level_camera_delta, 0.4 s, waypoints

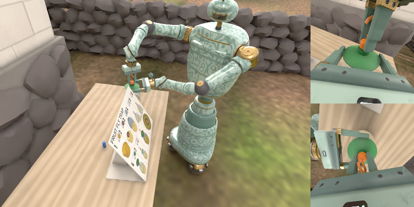R -123 634 1035, -1 100 1, -87 0 -50, 26. L -124 673 1034, -98 10 -18, -18 -2 98, 98. Base. Camera 1631, 3 62 79, 100 -5 0

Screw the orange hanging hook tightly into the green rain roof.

R501500500500498501521 L500500500500500499496 B500500500
